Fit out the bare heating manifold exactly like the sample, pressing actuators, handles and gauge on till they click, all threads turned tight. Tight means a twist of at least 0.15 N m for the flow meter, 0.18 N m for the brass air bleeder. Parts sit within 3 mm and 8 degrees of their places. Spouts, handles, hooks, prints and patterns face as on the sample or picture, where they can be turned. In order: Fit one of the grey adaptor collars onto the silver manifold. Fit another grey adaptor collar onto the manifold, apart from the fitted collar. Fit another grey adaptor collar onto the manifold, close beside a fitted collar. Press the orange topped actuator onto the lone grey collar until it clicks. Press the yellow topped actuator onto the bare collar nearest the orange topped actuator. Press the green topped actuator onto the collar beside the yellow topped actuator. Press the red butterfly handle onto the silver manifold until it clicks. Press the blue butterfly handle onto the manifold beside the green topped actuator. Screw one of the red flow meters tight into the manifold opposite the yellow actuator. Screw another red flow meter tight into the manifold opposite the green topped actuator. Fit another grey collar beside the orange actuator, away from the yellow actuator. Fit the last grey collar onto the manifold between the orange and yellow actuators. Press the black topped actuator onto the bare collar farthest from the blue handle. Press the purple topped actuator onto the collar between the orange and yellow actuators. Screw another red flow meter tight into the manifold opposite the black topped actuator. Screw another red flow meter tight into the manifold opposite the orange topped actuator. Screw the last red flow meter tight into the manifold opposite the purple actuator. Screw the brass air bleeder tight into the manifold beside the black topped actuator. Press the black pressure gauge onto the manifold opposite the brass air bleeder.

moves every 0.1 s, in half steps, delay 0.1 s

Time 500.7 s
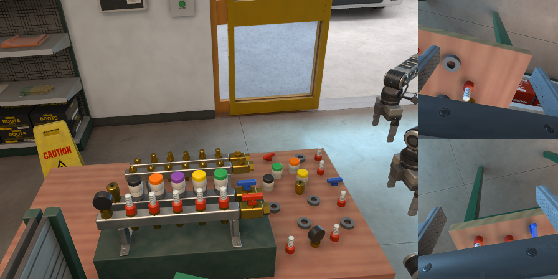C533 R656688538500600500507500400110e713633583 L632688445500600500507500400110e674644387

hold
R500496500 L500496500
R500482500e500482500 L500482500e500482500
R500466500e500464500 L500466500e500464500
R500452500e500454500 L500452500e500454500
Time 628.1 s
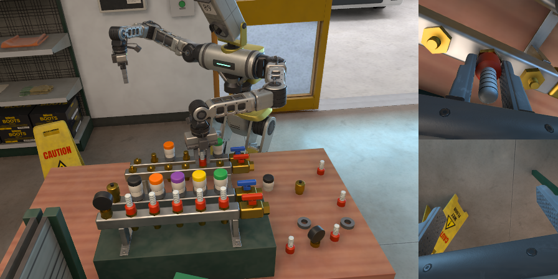C533 R389669655500600500525500403110e414631720 L485698514500600500600500505028e552644540

L498498502498620500500
L500498502500620500500
L498498500500620500500
L498498500500614500500
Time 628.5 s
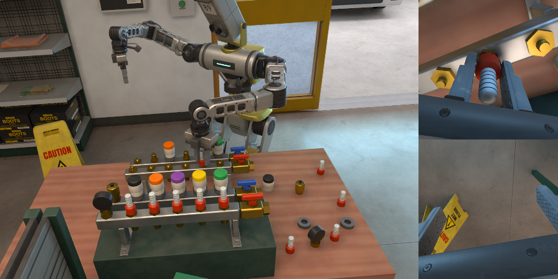C533 R389669655500600500525500403110e414631720 L485698514500600500565500424028e552645540

L498498500500574500500
L498498500500534500500
hold
hold
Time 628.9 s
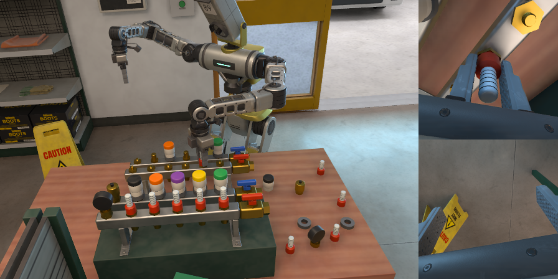C533 R389669655500600500525500403110e414631720 L485698514500600500547500412027e552645540

L500498502500506500510
L500500502
hold
hold
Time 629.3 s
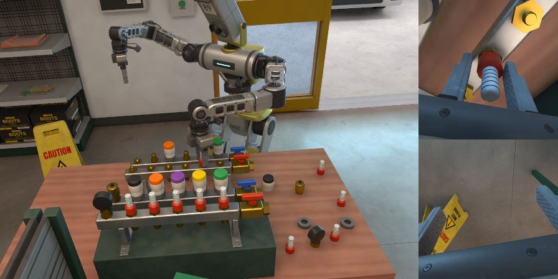C533 R389669655500600500525500403110e414631720 L484698515500600500545500411037e552645540

L502502498
hold
hold
hold
L500500500500454500500
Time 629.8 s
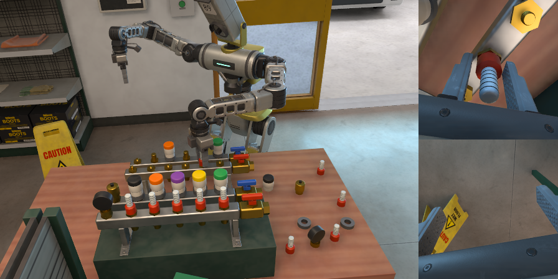C533 R389669655500600500525500403110e414631720 L485698514500600500545500411037e552645540

L500500500500406500500e504492502
L500500500500388500500
L500500500500388500500
L498500500500388500500
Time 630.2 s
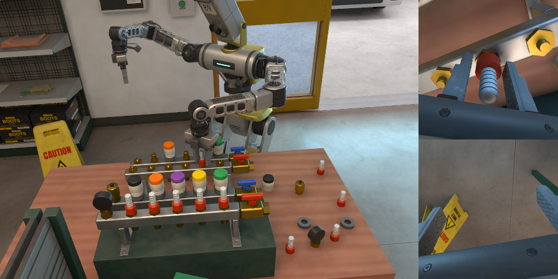C533 R389669655500600500525500403110e414631720 L485698514500600500594500465037e552644540

L500500500500388500500
L500500500500388500500
L500500500498388500500
L500500500498388500500
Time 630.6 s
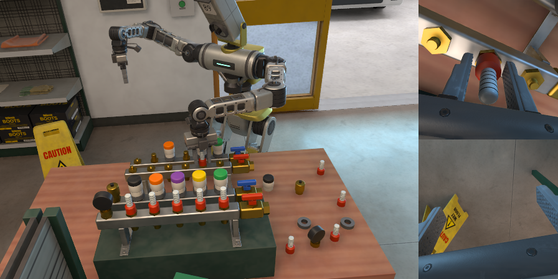C533 R389669655500600500525500403110e414631720 L485698514500600500589500546037e552644541

L500496500500396500500
L500480500500434500500
L500460500500476500512
L500442500
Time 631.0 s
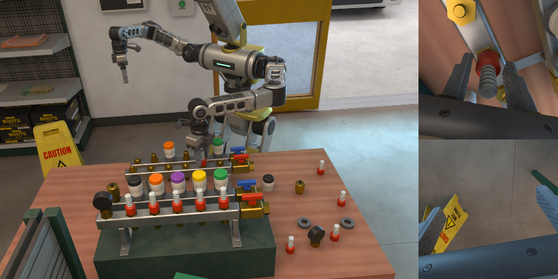C533 R389669655500600500525500403110e414631720 L485694514500600500555500583037e552642541

L506438497500502500500
L529452487500506500500
L555474473500510500500e546484497
L583494470500512500500
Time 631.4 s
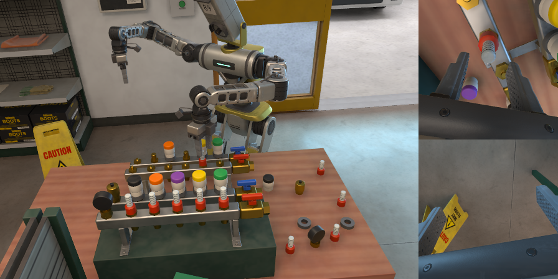C533 R389669655500600500525500403110e414631720 L491684512500600500559500581049e556638541

L598504478500514500500
L606510494502516500500
L608510508502516500500
L607512520500516500500
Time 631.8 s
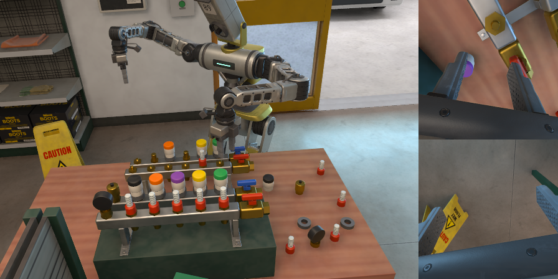C533 R389669655500600500525500403110e414631720 L513686510500600500567500574049e577640542

L604514528500516500500
L602514532500516500500
L602514532502516498500
L604514532502518498500
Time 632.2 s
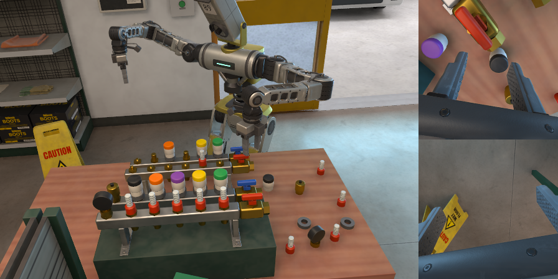C533 R389669655500600500525500403110e414631720 L535689517500600499576501565049e599643549

L604514532502518500500
L604514530500516500500
L604514528500516500500
L604514524502518498500
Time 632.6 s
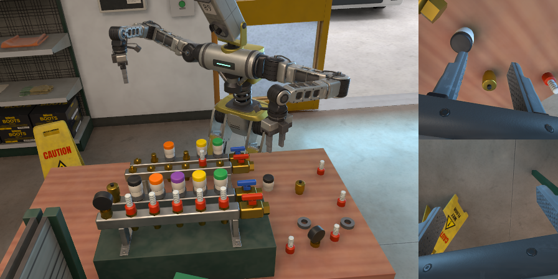C533 R389669655500600500525500403110e414631720 L558692524499600499584501555049e618648563

L605516520502518498500
L607518518500516500500e552524581
L607520518500516500500e545526577
L603528516500516500500
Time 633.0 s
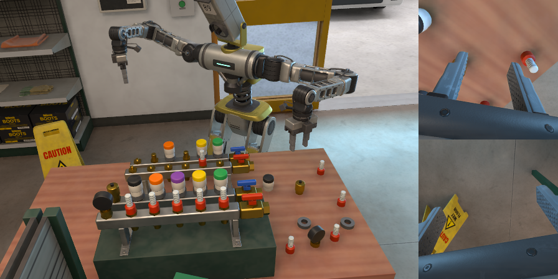C533 R389669655500600500525500403110e414631720 L584696529499600500591501542049e630653580

L598538513500514498500
L584548512502512498500
L563552509500512500500
L537546504500508500500
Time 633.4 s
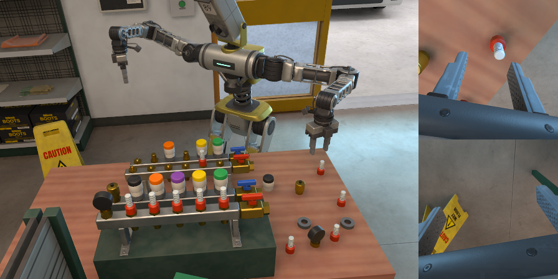C533 R389669655500600500525500403110e414631720 L599705531499600500594500534049e635654594

L516534500500504498500e503508512
L504520500500502498500
hold
L500500500
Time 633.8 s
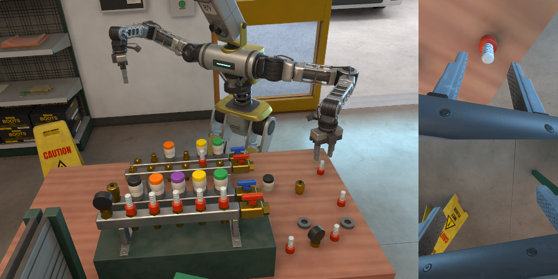C533 R389669655500600500525500403110e414631720 L601710531500600500595500532049e635655595

hold
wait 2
L500520500
L500544500
L500560500
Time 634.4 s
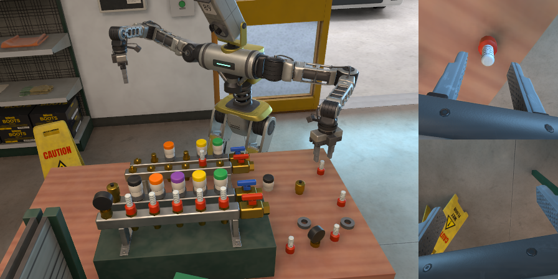C533 R389669655500600500525500403110e414631720 L601714531500600500595500532049e635655595

L500566500
L500556500
L500542498e497506492
L500524500
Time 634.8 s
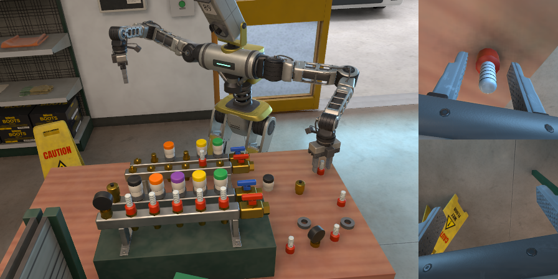C533 R389669655500600500525500403110e414631720 L601727531500600500595500532049e634655593

L500510500500500502460
L500504500500500502460
L500502500500500500465
hold
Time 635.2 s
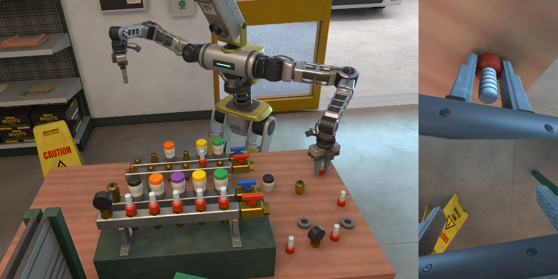C533 R389669655500600500525500403110e414631720 L601728531500600500595500532028e634655592

hold
L498484500500496500500
L494460499500492500500
L475434497500484500500
L455420493500476500500
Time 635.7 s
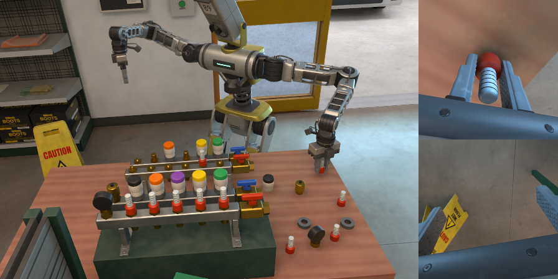C533 R389669655500600500525500403110e414631720 L600722531500600500593500537028e634655593

L432424490500470500500
L416434490500468500500
L408448489500466500500
L402456489502466500500
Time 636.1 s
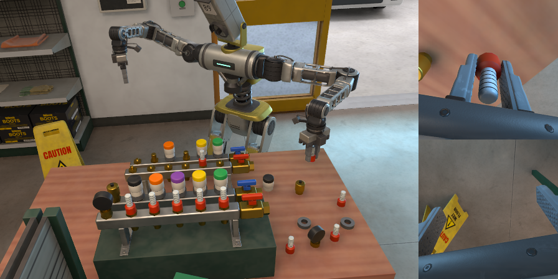C533 R389669655500600500525500403110e414631720 L584706529500600500583500556028e630653582

L398464490502466500500
L396470492500464500500
L395472498500462502500
L395472500500462502500
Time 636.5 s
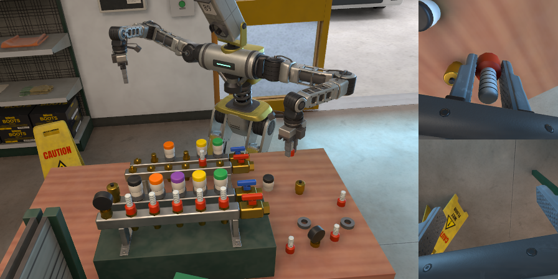C533 R389669655500600500525500403110e414631720 L562699526501600500565499576028e620649566

L396472504500462502500e432474437
L396472506498464500500e429470442
L394472506498464500500e421470445
L394474506500464500500e416474449
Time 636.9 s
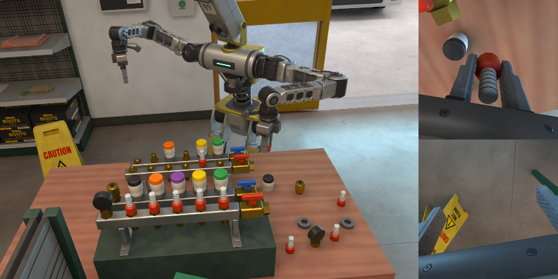C533 R389670655500600500525500403110e414631720 L540693527500600500542500591028e604643552

L395474500500464502500e410472456
L395478494500464502500
L397486478500466502500
L403498465500468500500
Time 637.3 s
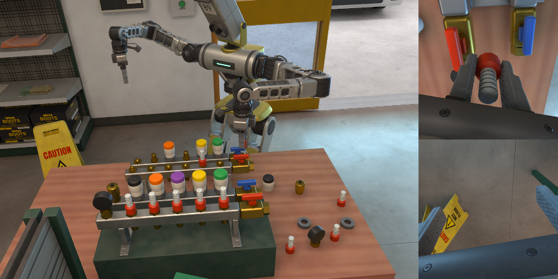C533 R389669655500600500525500403110e414631720 L517688526500600500517500599028e584638543

L422514455498472500500
L442528450498476500500
L468534464498484502500
L488532481498484500500
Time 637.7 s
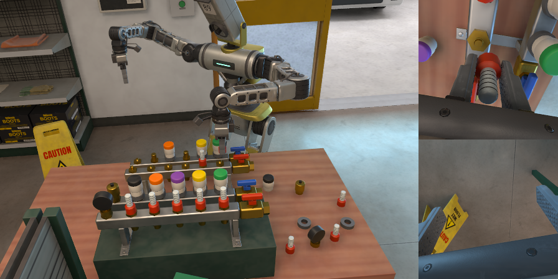C533 R389669655500600500525500403110e414631720 L501691517500600500497500600028e569639540

L499518492500452500500
L502506498500416500500e502492502
L502500500500398500500
L502498500500396500500
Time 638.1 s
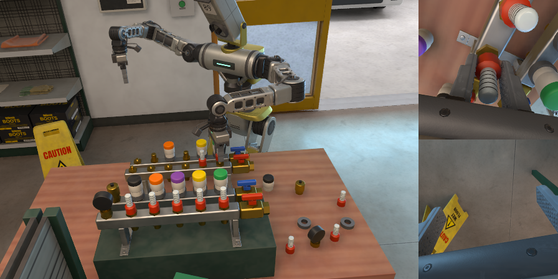C533 R389669655500600500525500403110e414631720 L501695515500600500455500589028e568639540

L502500500500394500500
L500500500500394500500
L500500500500394500500
L500500500500396500500
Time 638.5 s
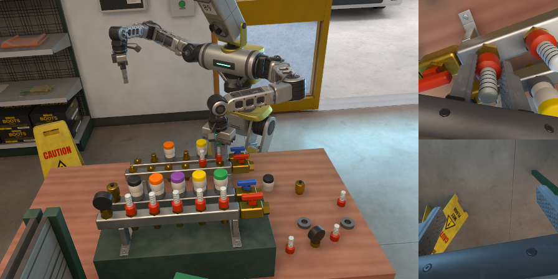C533 R389669655500600500525500403110e414631720 L501694515500600500405500531028e568638540

L502500500500396500500e500488502
L502500500500394500500
L500500500500394500500
L498500500500394500500
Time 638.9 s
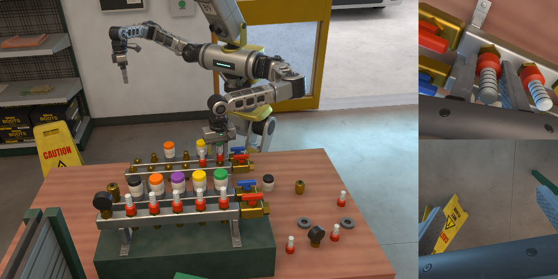C533 R389669655500600500525500403110e414631720 L501695515500600500411500455028e568637541

L500500500500394500500
L500500500500394500500
L502500500502394500500
L500500500502402500500
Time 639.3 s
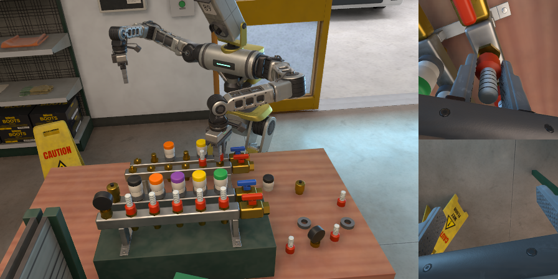C533 R389669655500600500525500403110e414631720 L501695515500600500469500405028e568636541

L500500500500438500500
hold
hold
hold
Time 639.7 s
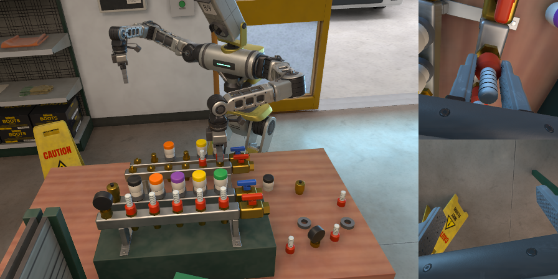C533 R389669655500600500525500403110e414631720 L501695515500600500506500400028e568636541

L500504500
L500506500
L500510500
L500510500
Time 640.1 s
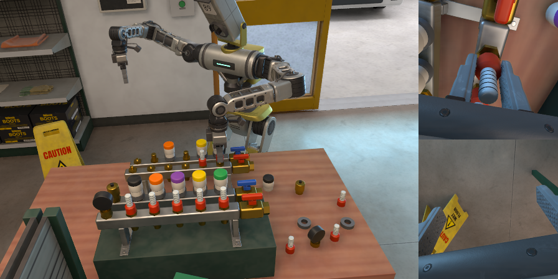C533 R389669655500600500525500403110e414631720 L501696515500600500505500400028e568636541

L500510500
L500510500
hold
hold
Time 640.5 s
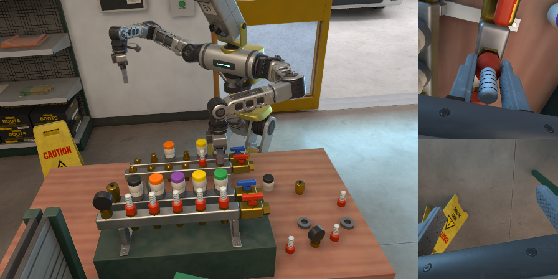C533 R389669655500600500525500403110e414631720 L501697515500600500505500400028e568637541

L500504500500542500500e498496500
L500504500500586500500
L500504500500604500500
L500504500500606500500
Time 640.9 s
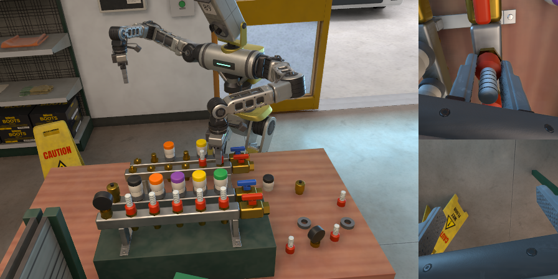C533 R389669655500600500525500403110e414631720 L501697515500600500457500410028e568637541

L500504500500608500500
L500504502500608500500
L500504500500606500500
L500504500500606500500
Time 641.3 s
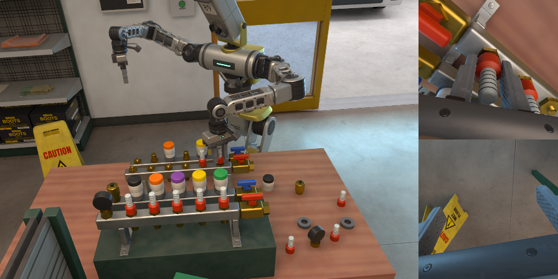C533 R389669655500600500525500403110e414631720 L501697515500600500406500466028e568639540

L500504500500606500500e500500500
L500502500500608500500
L500502500500608500500
L500502502500606500500
